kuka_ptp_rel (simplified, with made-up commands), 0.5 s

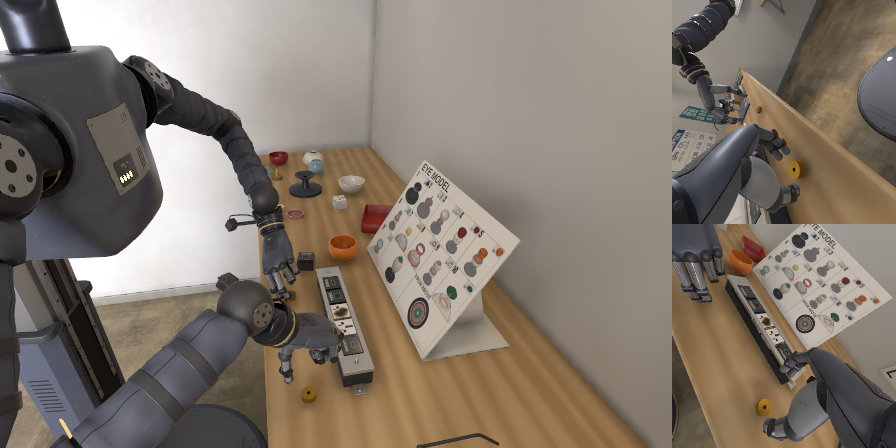R joints 8 43 -39 127 28 -65 17, 395 -132 77, 0 0 -100, 80 60 0, 70, tips 15 4 124, 24 89 126, 7 89 125, -10 40 66, -21 39 60. L joints 32 61 -80 123 46 -29 -38, 343 132 35, 39 -4 -92, 10 100 0, 42, tips 15 -18 124, 24 -76 125, 6 -75 125, -10 -41 60, -22 -40 55. Torso joints 774. Base. Camera 416 -594 610, 5 87 -49, 100 -6 -1

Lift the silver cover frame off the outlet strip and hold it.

R: PTP_REL {A1 4.72, A2 -17.59, A3 -4.96, A4 -5.00, A5 -16.93, A6 -13.22, A7 11.44}
R: GRIP(73.2)
L: PTP_REL {A1 -1.49, A2 7.50, A3 7.11, A4 8.24, A5 -2.90, A6 -1.12, A7 13.32}
L: GRIP(60.1)
L: SET_thumb({thumb_x -0.1, thumb_y 8.8, thumb_z 0.0})
L: SET_index({index_x 0.0, index_y -7.9, index_z 0.0})
L: SET_middle({middle_x 0.0, middle_y -9.2, middle_z 0.0})
L: SET_ring({ring_x 0.1, ring_y 1.6, ring_z 5.4})
L: SET_little({little_x 0.7, little_y 2.1, little_z 2.2})
